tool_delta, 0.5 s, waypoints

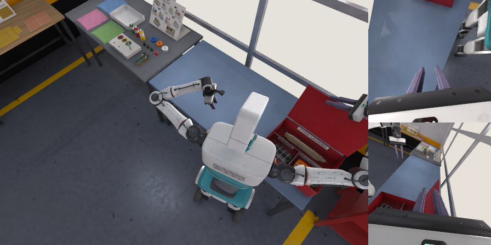R 689 1011 660, -54 50 68, 67 -24 70, 22. L 102 1229 808, 21 97 8, -30 14 -94, 34. Base. Camera 1489, -7 87 48, 100 8 0

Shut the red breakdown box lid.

R472569508505511525500 L500500500 B500500500
